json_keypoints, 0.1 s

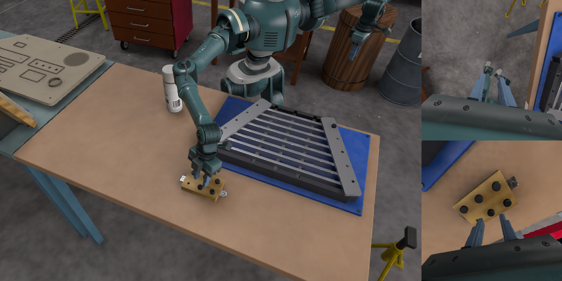R 512 -592 74, 6 -19 -98, 96 28 0, 34. L 325 246 209, 0 0 -100, 38 -92 0, 28. Base. Camera 1034 -827 936, -58 30 -75, 47 89 0
{"right": {"points": [505.5, -569.4, 191.7, 486.2, -599.4, 73.9, 538.4, -584.1, 74.0]}, "left": {"points": [325.5, 245.5, 329.1, 334.3, 223.7, 208.9, 316.0, 268.2, 209.2]}, "base": [0.0, 0.0, 0.000]}

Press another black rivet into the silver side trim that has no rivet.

{"right": {"points": [505.1, -569.0, 192.0, 485.7, -599.1, 74.3, 537.9, -584.0, 74.4]}, "left": {"points": [325.3, 245.4, 329.1, 334.1, 223.7, 209.0, 315.8, 268.2, 209.2]}, "base": [0.0, 0.1, 0.000]}
